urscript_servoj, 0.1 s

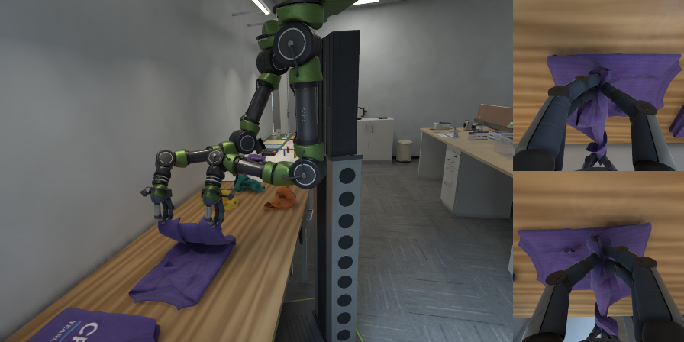R joints -22 22 69 33 -67 123, 588 42 944, 0 0 -100, -30 -95 0, 2, tips 0 -5 144, 12 13 147, -12 14 147. L joints -32 -10 109 -41 -99 -92, 386 118 945, 0 0 -100, 46 89 0, 2, tips 0 12 145, 12 -5 147, -12 -10 145. Torso joints 788. Base. Camera 309 1105 1411, -9 -96 -27, -99 11 -6
servoj([-0.3799, 0.3909, 1.2060, 0.5705, -1.1717, 2.1479]) # right
rq_move(251) # right
set_thumb([0.000, -0.005, 0.144]) # right
set_index([0.012, 0.013, 0.147]) # right
set_middle([-0.012, 0.014, 0.147]) # right
servoj([-0.5547, -0.1705, 1.8969, -0.7088, -1.7344, -1.6115]) # left
rq_move(250) # left
set_thumb([0.000, 0.012, 0.145]) # left
set_index([0.012, -0.005, 0.147]) # left
set_middle([-0.012, -0.010, 0.145]) # left
set_torso([0.788])
set_base([0.000, 0.000, 0.0000])

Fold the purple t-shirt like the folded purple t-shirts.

servoj([-0.3777, 0.3865, 1.2132, 0.5725, -1.1742, 2.1467]) # right
rq_move(255) # right
set_thumb([0.000, 0.014, 0.133]) # right
set_index([0.012, -0.005, 0.139]) # right
set_middle([-0.012, -0.004, 0.139]) # right
servoj([-0.5605, -0.1703, 1.8974, -0.7114, -1.7383, -1.6083]) # left
rq_move(255) # left
set_thumb([0.000, -0.010, 0.133]) # left
set_index([0.012, 0.014, 0.137]) # left
set_middle([-0.012, 0.004, 0.139]) # left
set_base([0.018, 0.046, -0.0005])
